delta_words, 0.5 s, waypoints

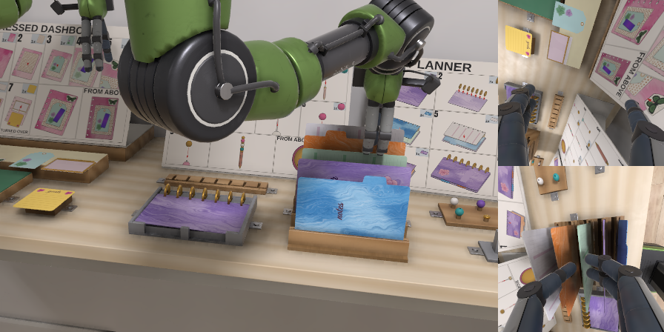R 219 262 825, 4 98 21, -17 21 -96, 13, tips 0 -16 145, 12 14 147, -12 15 146. L -317 187 1128, 8 100 -3, -5 3 100, 126, tips 0 75 145, 12 -74 147, -12 -74 147. Base. Camera 434, 1 35 94, 100 -3 0

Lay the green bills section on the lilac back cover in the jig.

R left 1 down 22 away 2 tipaway 0 close 9t500505500i500495500m500495500 L right 0 tipaway 0 B500500500
